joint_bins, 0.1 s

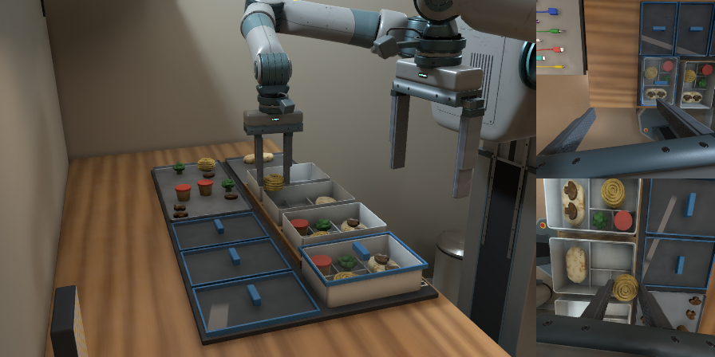R joints 104 30 -112 107 -83 72 -3, 576 -129 950, 0 -1 -100, 97 -24 0, 52. L joints 107 58 -90 108 -77 101 -129, 552 349 1115, 0 0 -100, 0 -100 0, 128. Torso joints 716. Base. Camera 1098 928 1399, -40 -84 -35, -90 44 -2

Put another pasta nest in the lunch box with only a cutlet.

128 124 128 129 127 126 133 101 128 128 128 128 128 128 128 255 127 128 128 128
